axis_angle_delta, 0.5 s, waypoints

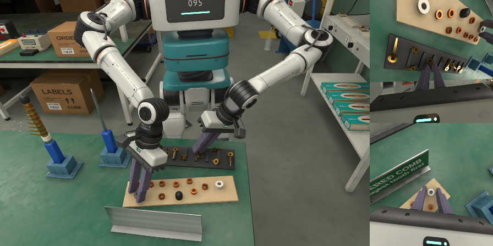R 624 -202 25, 26 -30 -92, -75 -66 0, 33. L 459 -14 31, -12 -48 -87, 39 -83 40, 12. Base. Camera 1028 -31 590, -79 -3 -62, 1 100 -6

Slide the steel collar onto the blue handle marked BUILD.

right position: 0.0 0.0 0.0; gripper: 2.2
left position: -0.1 0.1 0.0; gripper: 0.0
base: 0.0 0.0 0.0
